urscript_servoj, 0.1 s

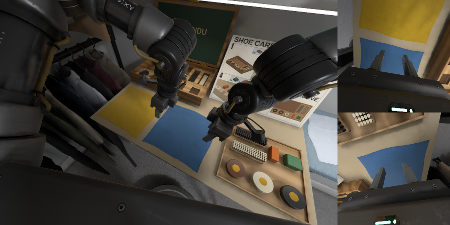R joints 120 20 -106 140 -58 5 141, 362 -94 984, 7 19 -98, -94 35 0, 48. L joints 123 4 -113 118 -70 20 88, 433 98 985, 7 20 -98, 94 -35 0, 48. Torso joints 690. Base. Head 10 52. Camera 125 13 1379, 61 11 -79, 18 -98 0
servoj([2.0894, 0.3527, -1.8473, 2.4465, -1.0058, 0.0837, 2.4586]) # right
rq_move(144) # right
servoj([2.1383, 0.0706, -1.9776, 2.0573, -1.2158, 0.3418, 1.5411]) # left
rq_move(144) # left
set_torso([0.690])
set_base([0.000, 0.000, 0.0000])
set_head([0.1760, 0.9071])

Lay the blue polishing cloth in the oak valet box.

servoj([2.0438, 0.3417, -1.8688, 2.4455, -1.0113, 0.0286, 2.4488]) # right
servoj([2.0976, 0.0614, -1.9978, 2.0522, -1.2093, 0.2986, 1.5458]) # left
set_base([0.000, 0.000, -0.0002])
